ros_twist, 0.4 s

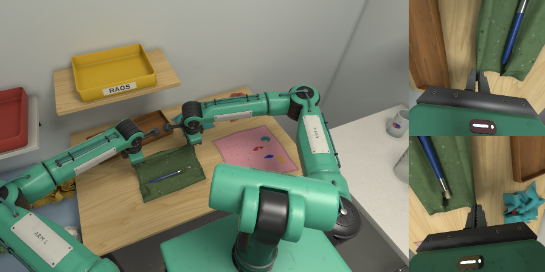R 609 -72 84, 22 0 -98, 98 0 22, 2. L 603 148 84, 21 0 -98, -98 0 -21, 7. Base. Camera -68 157 921, 61 -27 -74, -39 -92 1

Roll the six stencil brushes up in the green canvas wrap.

right_twist: {linear: {x: 0.049, y: 0.001, z: -0.072}, angular: {x: 0.00, y: 0.16, z: 0.00}}
right_gripper: {position: 0.000}
left_twist: {linear: {x: 0.049, y: 0.000, z: -0.076}, angular: {x: 0.01, y: 0.16, z: 0.00}}
left_gripper: {position: 0.004}
cmd_vel: {linear: {x: 0.000, y: 0.000}, angular: {z: 0.000}}
